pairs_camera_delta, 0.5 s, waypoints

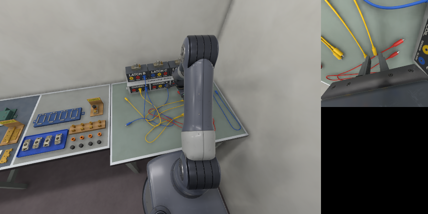R 163 -72 907, 25 50 83, -25 -79 56, 24. Base. Camera 753, 0 -57 -82

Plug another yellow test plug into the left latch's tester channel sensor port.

position x=+7 y=+19 z=+32 rotation rx=+0.1 ry=+1.3 rz=+2.2 | base forward=+0 left=+0 turn_left=+0.0
